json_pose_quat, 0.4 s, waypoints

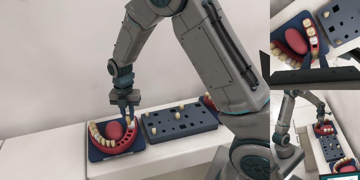R 509 -83 125, 1 0 -100, -93 -38 -1, 21. Base. Camera 77 379 627, 54 -66 -52, -81 -58 -11
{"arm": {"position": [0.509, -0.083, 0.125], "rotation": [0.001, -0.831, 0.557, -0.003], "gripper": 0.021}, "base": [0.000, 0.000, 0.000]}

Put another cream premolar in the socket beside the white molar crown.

{"arm": {"position": [0.510, -0.083, 0.078], "rotation": [0.001, -0.830, 0.557, -0.003], "gripper": 0.000}}
